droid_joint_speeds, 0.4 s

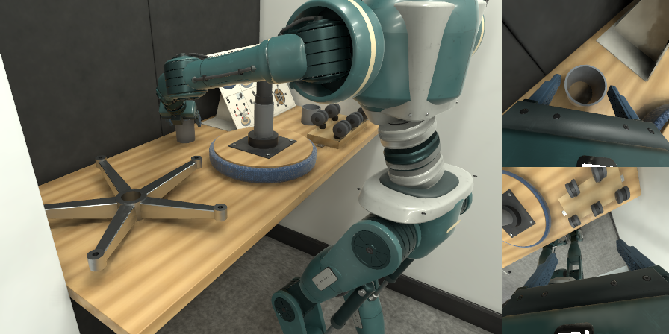R joints -5 119 29 130 -54 88 -132, 296 -284 344, 0 0 -100, 0 -100 0, 110. L joints 74 24 -98 47 -62 30 -41, 698 132 65, 50 -50 -71, -71 -71 0, 88. Torso joints 401. Base. Camera -375 756 507, 68 -58 -45, -65 -76 1

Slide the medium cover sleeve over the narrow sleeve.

[0.00, 0.00, 0.00, 0.00, 0.00, 0.00, 0.00, 0.00, -0.03, -0.07, 0.04, -0.11, 0.03, 0.03, -0.07, 0.20, 0.000, 0.000, 0.000, 0.000]
